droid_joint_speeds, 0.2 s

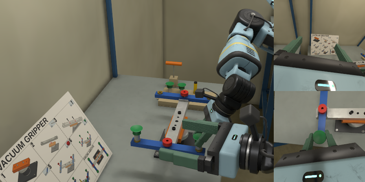R joints 139 13 -107 115 -107 68 -89, 475 25 183, 50 14 -85, 28 -96 0, 40. L joints 20 80 41 139 55 -52 -140, 472 369 437, 99 -15 -8, -16 -98 -9, 110. Torso joints 417. Base. Camera 373 870 825, 29 -83 -48, -95 -31 -5

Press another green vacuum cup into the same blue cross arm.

[-0.04, -0.01, -0.03, -0.01, -0.06, -0.02, 0.03, 0.73, 0.00, 0.01, -0.01, -0.01, 0.00, 0.01, 0.00, 0.00, -0.001, 0.000, 0.000, 0.00]
